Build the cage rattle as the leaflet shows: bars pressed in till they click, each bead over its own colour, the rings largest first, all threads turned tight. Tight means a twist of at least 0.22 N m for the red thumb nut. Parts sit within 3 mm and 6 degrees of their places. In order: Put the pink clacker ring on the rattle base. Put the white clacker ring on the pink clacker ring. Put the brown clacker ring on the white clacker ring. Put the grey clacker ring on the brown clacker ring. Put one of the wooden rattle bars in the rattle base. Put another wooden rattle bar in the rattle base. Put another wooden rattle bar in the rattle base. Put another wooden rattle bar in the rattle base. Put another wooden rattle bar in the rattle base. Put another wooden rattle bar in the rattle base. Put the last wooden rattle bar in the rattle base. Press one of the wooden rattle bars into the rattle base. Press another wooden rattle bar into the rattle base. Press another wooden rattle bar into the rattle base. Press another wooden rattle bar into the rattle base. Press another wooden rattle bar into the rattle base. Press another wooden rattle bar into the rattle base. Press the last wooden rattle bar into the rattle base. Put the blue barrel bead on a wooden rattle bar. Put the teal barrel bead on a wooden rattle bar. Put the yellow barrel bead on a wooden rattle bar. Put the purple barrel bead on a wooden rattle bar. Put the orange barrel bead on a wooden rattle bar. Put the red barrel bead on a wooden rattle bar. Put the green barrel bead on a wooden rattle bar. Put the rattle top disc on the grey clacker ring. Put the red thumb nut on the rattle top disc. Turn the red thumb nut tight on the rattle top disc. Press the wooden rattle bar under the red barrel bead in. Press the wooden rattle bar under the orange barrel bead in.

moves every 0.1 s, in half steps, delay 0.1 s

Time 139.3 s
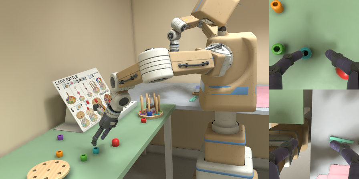C514 R560572640500600500538500592060t500461646i500538647e611491658 L453610482452585522541499591042t500530646i500471646e515526425

L494498489499494501500
hold
hold
hold
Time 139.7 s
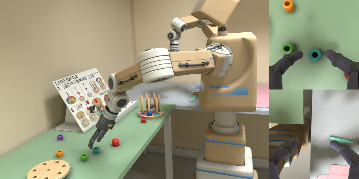C514 R560572640500600500538500592060t500461646i500538647e611491658 L452610480451585520538500592042t500530646i500471646e515526425

hold
L503496503
hold
L503496503
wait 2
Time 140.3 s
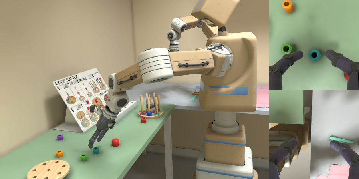C514 R560572640500600500538500592060t500461646i500538647e611491658 L452610481451585520538500592042t500530646i500471646e515526425

hold
L503512500
L503528500e493522504
L503534500e494526506
L501528499
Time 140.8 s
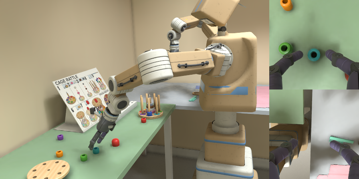C514 R560572640500600500538500592060t500461646i500538647e611491658 L452614481451585520538500592042t500530646i500471646e514529426

L501516499
hold
hold
hold
